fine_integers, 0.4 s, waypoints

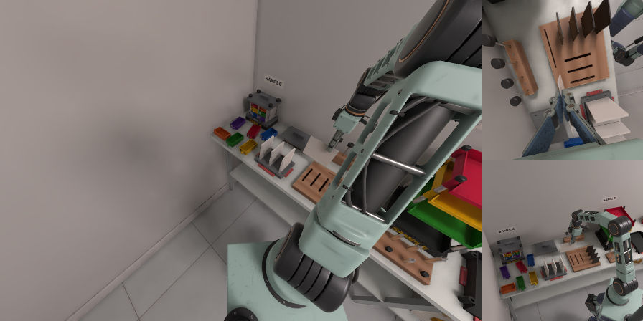R 450 -279 146, 2 1 -100, -67 74 -1, 2. Base. Camera -4 131 647, 63 -3 -78, -6 -100 0
45037,-27873,14570,-11278,29102,-16,154,0,0,0

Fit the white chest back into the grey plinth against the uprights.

53677,-17454,14348,-11118,28721,121,0,14,7,-2
